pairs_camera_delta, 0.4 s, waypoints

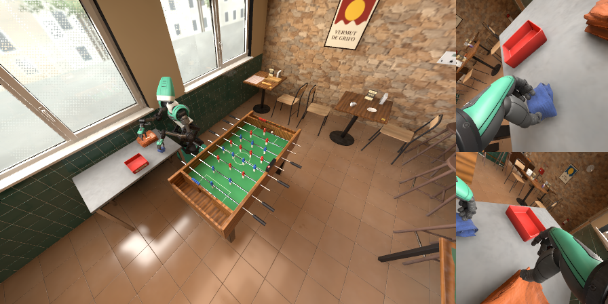R -1083 -175 1968, 2 81 59, -15 58 -80, 41, tips 15 8 125, 15 85 126, 6 44 75, -10 40 66, -21 39 59. L -862 -63 1980, 7 65 76, 65 -60 46, 40, tips 15 -19 125, 21 -76 126, 4 -72 125, -12 -74 122, -28 -78 109. Base. Camera 1436, -6 -67 -74

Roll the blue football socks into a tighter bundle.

R: position x=+0 y=+0 z=+0 thumb thumb_x=+0 thumb_y=+0 thumb_z=+0 index index_x=+0 index_y=+0 index_z=+0 middle middle_x=+0 middle_y=+0 middle_z=+0 ring ring_x=+0 ring_y=+0 ring_z=+0 little little_x=+1 little_y=+0 little_z=+0 | L: position x=+0 y=+8 z=+9 rotation rx=+0.5 ry=+0.0 rz=-0.2 grip=-12 thumb thumb_x=+0 thumb_y=-6 thumb_z=-1 index index_x=+0 index_y=+8 index_z=-1 middle middle_x=+0 middle_y=+4 middle_z=+0 ring ring_x=+0 ring_y=+10 ring_z=+0 little little_x=+0 little_y=+12 little_z=+0 | base forward=+0 left=+0 turn_left=+0.0
